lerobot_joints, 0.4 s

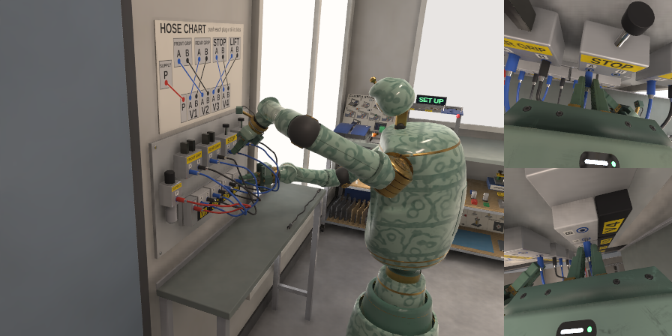R joints 55 9 -52 83 -146 19 -95, 635 102 201, 63 78 -2, 1 -4 -100, 12. L joints 134 34 -111 94 -118 77 -142, 632 172 345, 63 -2 -77, -4 -100 0, 12. Torso joints 281. Base. Camera -3 1480 773, 38 -87 -32, -91 -41 3
{"right_j1.pos": 54.5, "right_j2.pos": 9.2, "right_j3.pos": -52.0, "right_j4.pos": 83.4, "right_j5.pos": -146.4, "right_j6.pos": 19.3, "right_j7.pos": -94.8, "right_grip.pos": 11, "left_j1.pos": 133.6, "left_j2.pos": 34.4, "left_j3.pos": -110.9, "left_j4.pos": 94.4, "left_j5.pos": -117.9, "left_j6.pos": 77.4, "left_j7.pos": -141.6, "left_grip.pos": 11, "t1.pos": 281.4, "forward.pos": 0.0, "left.pos": 0.0, "turn_left.pos": 0.0}

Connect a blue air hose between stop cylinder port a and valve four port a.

{"right_j1.pos": 57.2, "right_j2.pos": 9.1, "right_j3.pos": -54.4, "right_j4.pos": 79.5, "right_j5.pos": -142.0, "right_j6.pos": 15.4, "right_j7.pos": -95.1, "right_grip.pos": 0, "left_j1.pos": 132.2, "left_j2.pos": 33.3, "left_j3.pos": -110.8, "left_j4.pos": 91.4, "left_j5.pos": -118.0, "left_j6.pos": 76.0, "left_j7.pos": -142.5, "left_grip.pos": 0, "t1.pos": 281.5, "forward.pos": -0.1, "left.pos": 0.0, "turn_left.pos": 0.0}
